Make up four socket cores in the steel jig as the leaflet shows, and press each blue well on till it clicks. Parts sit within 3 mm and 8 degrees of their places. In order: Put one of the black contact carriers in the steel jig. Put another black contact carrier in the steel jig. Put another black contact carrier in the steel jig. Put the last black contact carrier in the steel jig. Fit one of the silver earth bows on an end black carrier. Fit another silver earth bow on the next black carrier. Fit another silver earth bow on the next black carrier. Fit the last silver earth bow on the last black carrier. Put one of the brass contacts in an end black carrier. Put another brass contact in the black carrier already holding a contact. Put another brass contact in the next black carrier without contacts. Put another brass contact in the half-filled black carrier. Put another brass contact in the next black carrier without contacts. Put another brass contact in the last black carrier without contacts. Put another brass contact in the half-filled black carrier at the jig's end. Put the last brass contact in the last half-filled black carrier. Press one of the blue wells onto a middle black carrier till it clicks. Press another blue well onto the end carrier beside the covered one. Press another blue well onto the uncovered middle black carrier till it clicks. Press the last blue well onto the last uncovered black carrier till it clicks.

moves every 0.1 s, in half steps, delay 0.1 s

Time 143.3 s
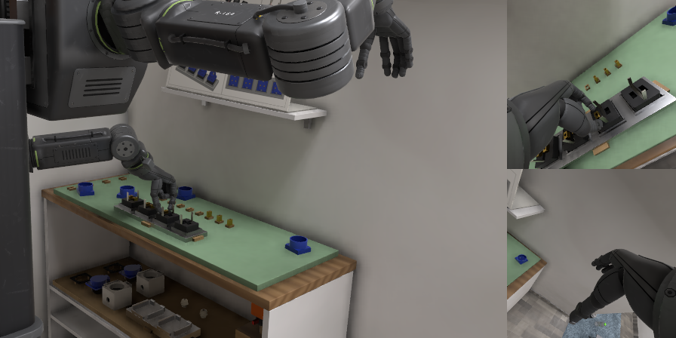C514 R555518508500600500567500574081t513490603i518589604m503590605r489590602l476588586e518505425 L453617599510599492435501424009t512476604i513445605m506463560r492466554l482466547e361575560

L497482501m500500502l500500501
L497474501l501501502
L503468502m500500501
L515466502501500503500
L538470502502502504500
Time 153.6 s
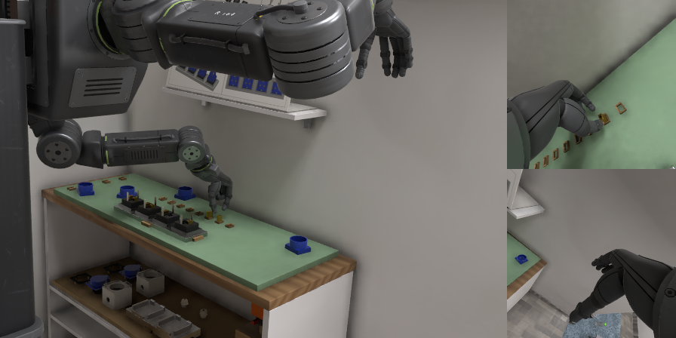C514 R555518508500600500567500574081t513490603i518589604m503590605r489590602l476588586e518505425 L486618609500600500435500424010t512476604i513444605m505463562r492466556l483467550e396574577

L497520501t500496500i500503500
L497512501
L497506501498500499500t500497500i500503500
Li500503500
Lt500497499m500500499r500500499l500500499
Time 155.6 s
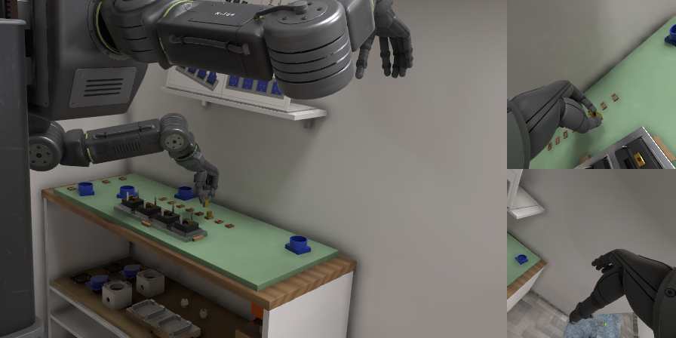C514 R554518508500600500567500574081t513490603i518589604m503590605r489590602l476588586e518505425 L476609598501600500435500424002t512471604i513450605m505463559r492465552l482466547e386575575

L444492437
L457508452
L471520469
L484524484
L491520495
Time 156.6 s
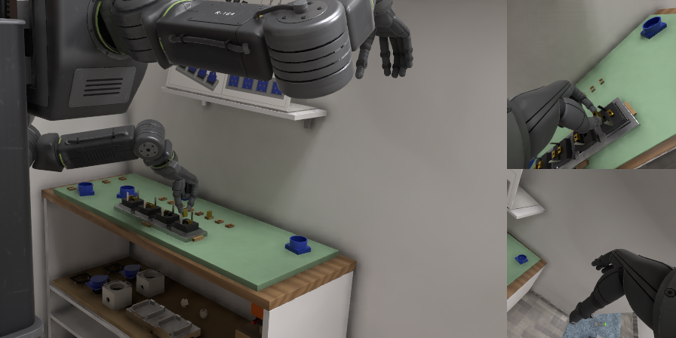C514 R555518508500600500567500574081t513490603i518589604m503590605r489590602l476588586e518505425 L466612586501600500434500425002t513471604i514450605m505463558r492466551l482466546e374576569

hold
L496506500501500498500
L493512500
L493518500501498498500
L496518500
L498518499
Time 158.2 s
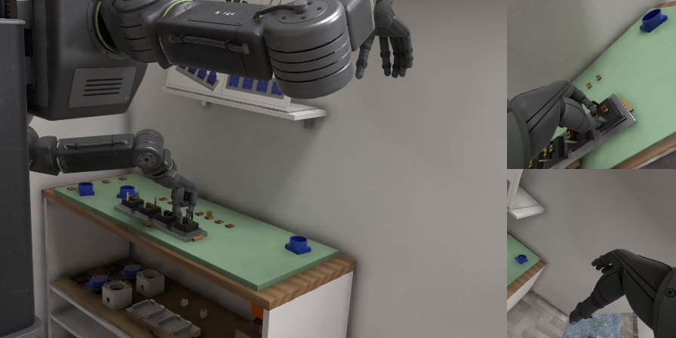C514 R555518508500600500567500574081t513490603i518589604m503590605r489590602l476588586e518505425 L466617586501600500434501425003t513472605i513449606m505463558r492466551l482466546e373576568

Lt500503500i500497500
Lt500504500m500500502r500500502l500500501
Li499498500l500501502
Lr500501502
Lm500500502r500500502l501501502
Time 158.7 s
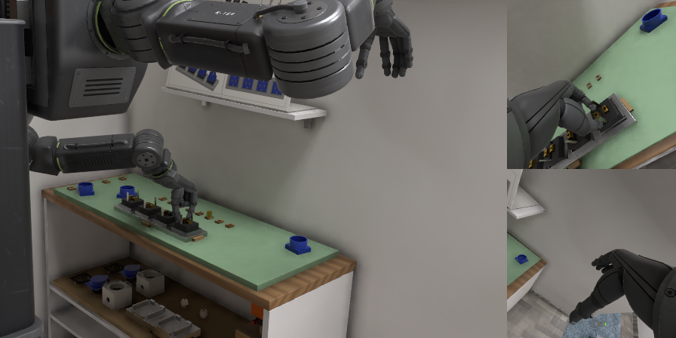C514 R555518508500600500567500574081t513490603i518589604m503590605r489590602l476588586e518505425 L466617586501600500434501425009t512476605i513445606m505463559r492466553l482467547e373576568

L497498501l500500501
L497496501m500500502r500500502l500500501
L497488501l500500501
L497476501m500500501
L500468507
L509468521
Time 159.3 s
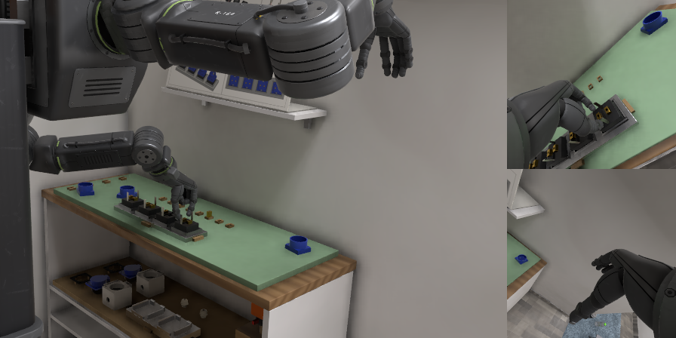C514 R555518508500600500567500574081t513490603i518589604m503590605r489590602l476588586e518505425 L466614586501600500434501425010t512477605i513445606m505463562r492466555l482467550e373576568

L518474545
L530486571e537492544
L540496590e545488554
L543504601
L540508598500500500500
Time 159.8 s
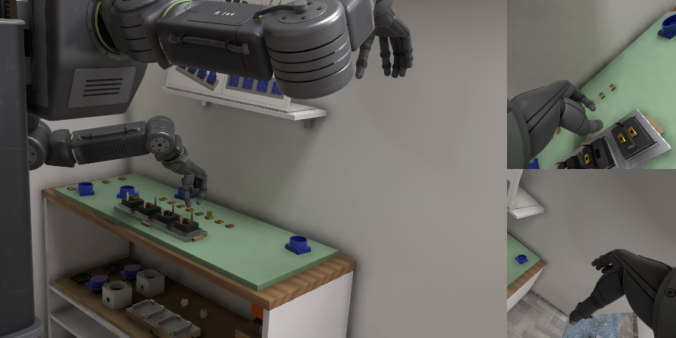C514 R555518508500600500567500574081t513490603i518589604m503590605r489590602l476588586e518505425 L472611599501600500434501425010t512477605i513445606m505463562r492466556l482467550e379575574

L536512586
L528516567500500500500
L518522548
L511522529
L504518514
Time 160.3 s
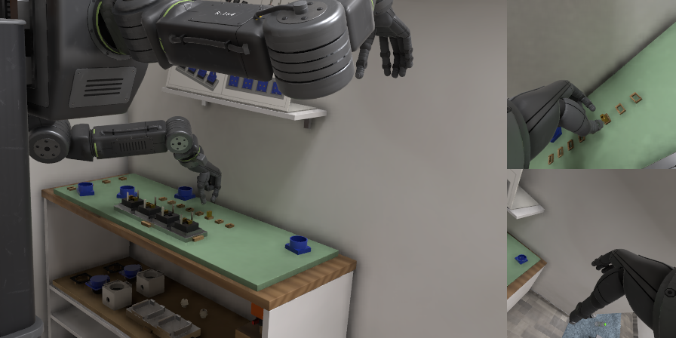C514 R555518508500600500567500574081t513490603i518589604m503590605r489590602l476588586e518505425 L479615614500600500434500425010t512477605i513445606m505463562r492466556l482467550e388572582

L500512504
hold
hold
L497500501
hold
hold
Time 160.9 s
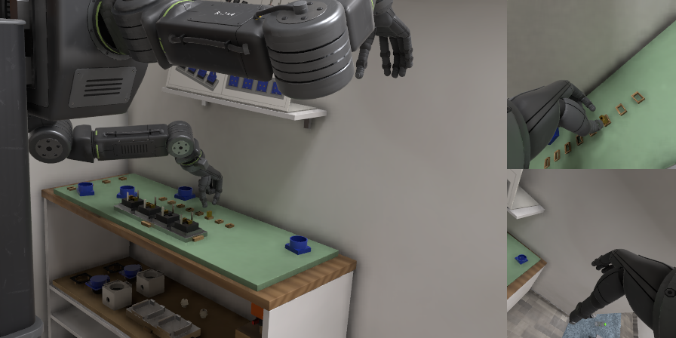C514 R555518508500600500567500574081t513490603i518589604m503590605r489590602l476588586e518505425 L479617615501600500434500425010t512477605i513445606m505463562r492466556l482467550e389572582

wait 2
L498508499502498501500
L498520499
L498526499
L497526498500498500500t500497500i500504500
L498520499i500503499
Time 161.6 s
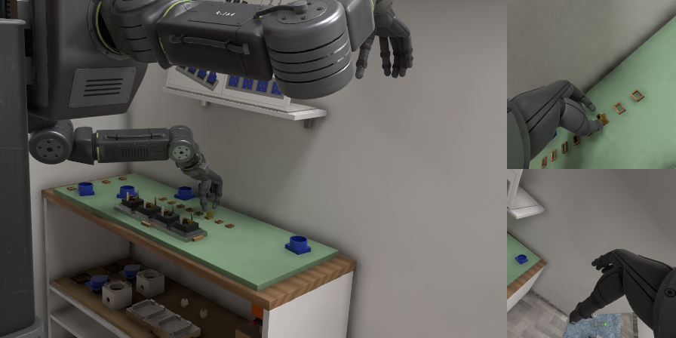C514 R555518508500600500567500574081t513490603i518589604m503590605r489590602l476588586e518505425 L479620615500600501435501424010t512477605i513445606m505463562r492466556l482467550e390573581

Lt501495499i501506499m500500499r500500498l500500499
L497506501t500497500i500503500m500500501r499500500l500500501
Lt500496499i500504499m500500499r500500499l501500500
Li500503499m500500498r500500499l500499499
Lt500496499i501504499r500500498l501500498
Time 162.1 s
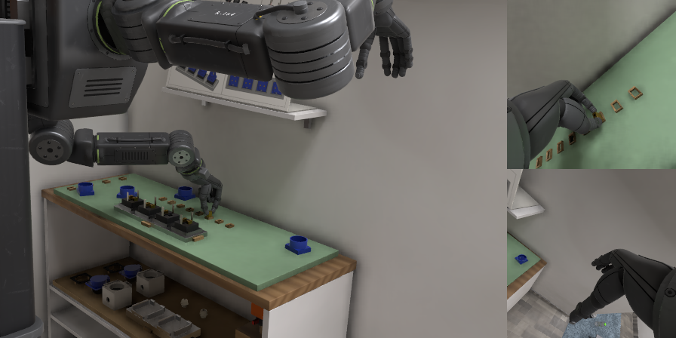C514 R555518508500600500567500574081t513490603i518589604m503590605r489590602l476588586e518505425 L479622615500600501435501424003t513472604i513450605m506463562r492466555l482467550e390573581

Lm500500497r500500498l500500498
Lr500500498l500500498
L498496499m500500498
L498490499r500499498
L498482499
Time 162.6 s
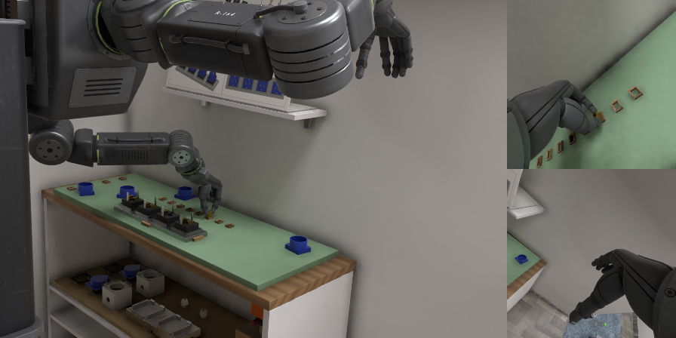C514 R555518508500600500567500574081t513490603i518589604m503590605r489590602l476588586e518505425 L479622615500600501435500424002t513472604i514451605m506463558r492466552l482467547e390573581

L497474501
L493466496
L487460490
L472456477
L453454461
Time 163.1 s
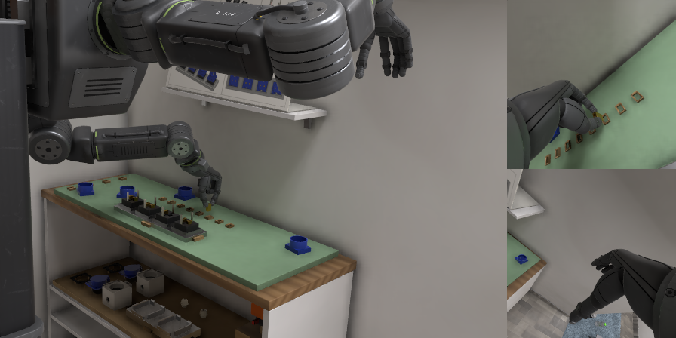C514 R555518508500600500567500574081t513490603i518589604m503590605r489590602l476588586e518505425 L478616614500600501435501424002t513472604i514451605m506463558r492465551l482467547e389573581

L434454446e434504490
L423458434
L418466429
L424476432500500500500
L435490444t501496499
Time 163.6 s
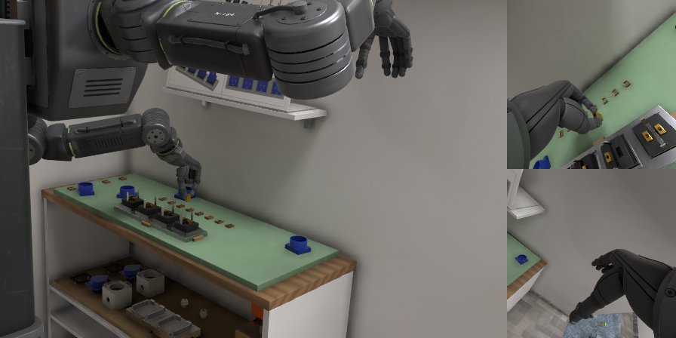C514 R554518508500600500567500574081t513490603i518589604m503590605r489590602l476588586e518505425 L465607602501600501435501424002t513472604i514451605m506463558r492465551l482467547e376574578

L451508457
L468520472
L483524485500502500500
L491522495
L496516500
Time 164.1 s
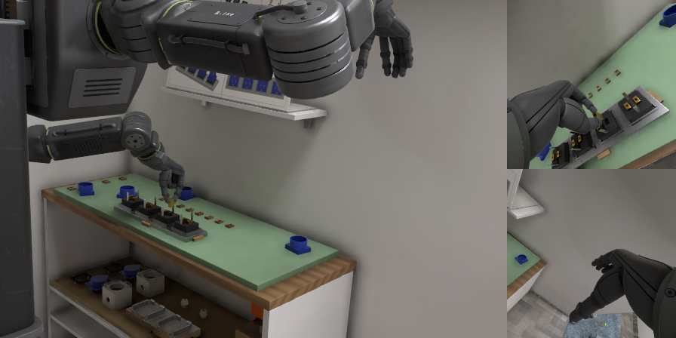C514 R555518508500600500567500574081t513490603i518589604m503590605r489590602l476588586e518505425 L457609595501600501435502424002t513472604i514450605m506463558r492465551l482467547e366573573

L496512500
hold
L497504498
L498502499
hold
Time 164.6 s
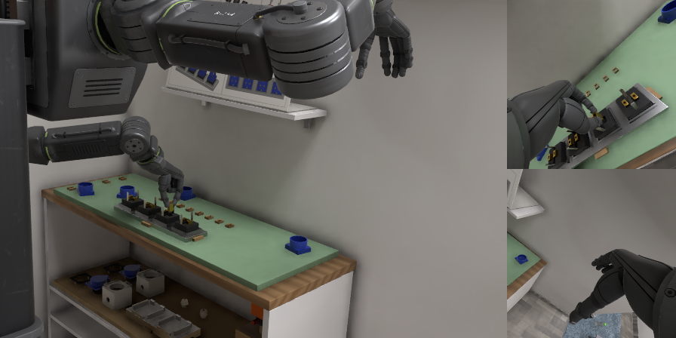C514 R555518508500600500567500574081t513490603i518589604m503590605r489590602l476588586e518505425 L457612595501600501435502424002t513472604i514450605m506463558r492465551l482467547e365573573

hold
L497500501
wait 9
L497504501500498500500
L497510501
L497516501
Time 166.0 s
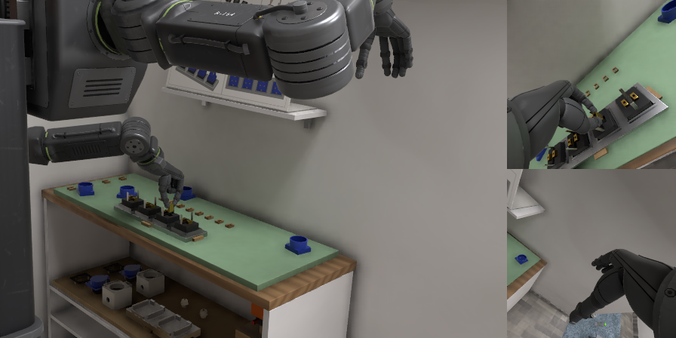C514 R555518508500600500567500574081t513490603i518589604m503590605r489590602l476588586e518505425 L457612595501600501435502424002t513472604i514450605m506463558r492465551l482467547e365573572

L496518500
L496518500
L497518501
hold
L497506501
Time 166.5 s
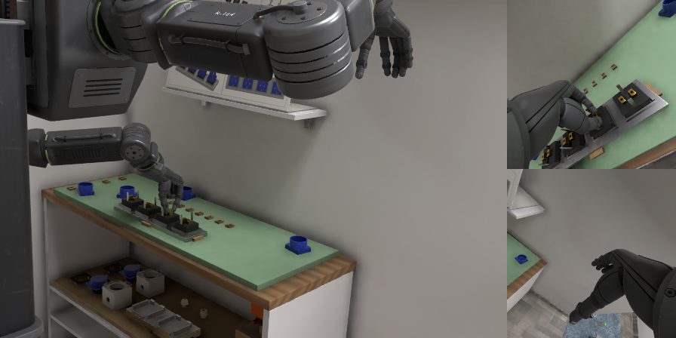C514 R555518508500600500567500574081t513490603i518589604m503590605r489590602l476588586e518505425 L457615595501600501435501424002t513472604i514450605m506463558r492465551l482467547e365574572

Lt502496499i500503499
hold
hold
Lt500498500i500502500
Lt499500500i501500500
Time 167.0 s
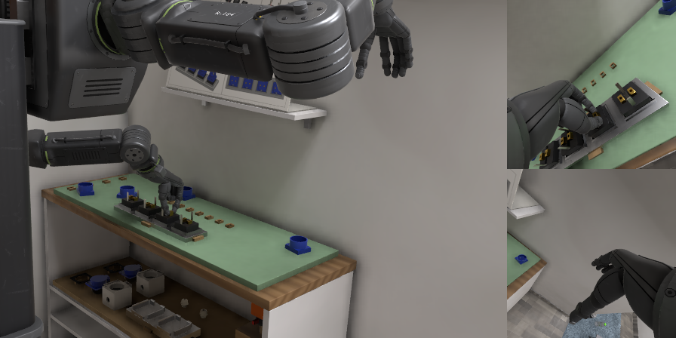C514 R555518508500600500567500574081t513490603i518589604m503590605r489590602l476588586e518505425 L457617595501600501435501424002t514472604i513450605m506463558r492465551l482467547e365574571

Lt499501500i500499500
Lt499502500i500498500
Lt500503500i500498500
L498498499t500503500i500497500
Li500497500m500500502r500500502l500500501
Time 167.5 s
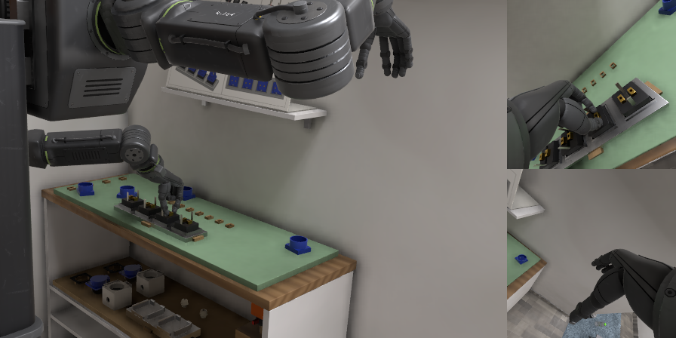C514 R555518508500600500567500574081t513490603i518589604m503590605r489590602l476588586e518505425 L457617595501600501435501424005t513474604i514448605m506463558r492465551l482467547e365574571

Li499497500m500501503
Lt499501500
Lm500500502r500500502l500500501
Lm500500502l500500501
L497498501l500500501
L497490501r500500501l500500501
